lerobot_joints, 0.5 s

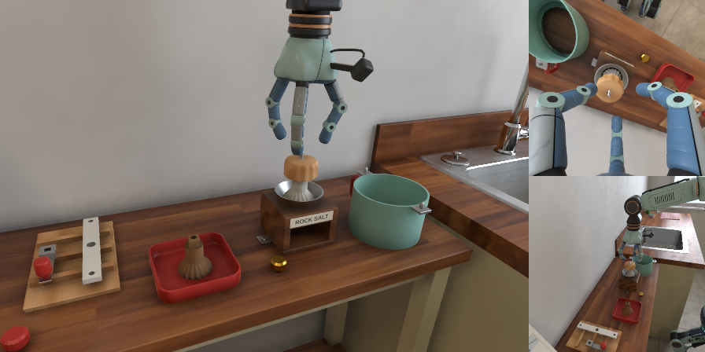R joints 6 7 89 1 73 -84, 452 -42 190, 0 0 -100, 20 98 0, 63, tips 0 -40 146, 35 20 146, -34 20 146. Torso joints 196. Base. Camera -8 287 381, 79 -45 -42, -49 -87 3
{"j1.pos": 5.5, "j2.pos": 7.1, "j3.pos": 89.5, "j4.pos": 1.1, "j5.pos": 72.9, "j6.pos": -84.5, "grip.pos": 45, "thumb_x.pos": 0.0, "thumb_y.pos": -39.9, "thumb_z.pos": 146.4, "index_x.pos": 34.7, "index_y.pos": 19.8, "index_z.pos": 146.3, "middle_x.pos": -34.1, "middle_y.pos": 19.7, "middle_z.pos": 146.1, "t1.pos": 196.3, "forward.pos": 0.0, "left.pos": 0.0, "turn_left.pos": 0.0}

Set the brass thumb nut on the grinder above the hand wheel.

{"j1.pos": -2.6, "j2.pos": 2.5, "j3.pos": 107.3, "j4.pos": -0.8, "j5.pos": 59.7, "j6.pos": -77.8, "grip.pos": 45, "thumb_x.pos": 0.0, "thumb_y.pos": -39.6, "thumb_z.pos": 146.4, "index_x.pos": 35.2, "index_y.pos": 20.0, "index_z.pos": 146.4, "middle_x.pos": -34.4, "middle_y.pos": 19.9, "middle_z.pos": 146.2, "t1.pos": 196.3, "forward.pos": -0.1, "left.pos": 0.0, "turn_left.pos": 0.0}
